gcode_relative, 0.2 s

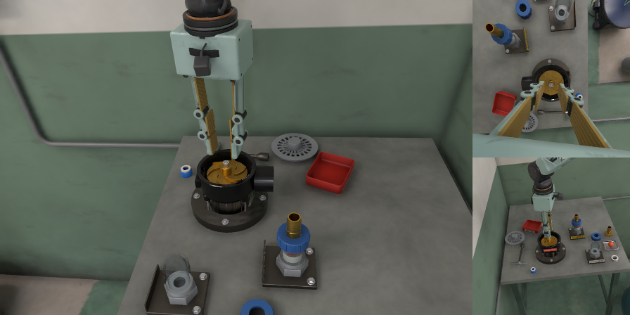R 829 590 973, 0 0 -100, -97 24 0, 40. Camera 941 -37 1426, -11 78 -61, 99 9 -6

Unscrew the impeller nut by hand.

G91 G1 X-0.3 Y-0.1 Z-5.1 A0.0 B0.0 C-4.0 S35.4
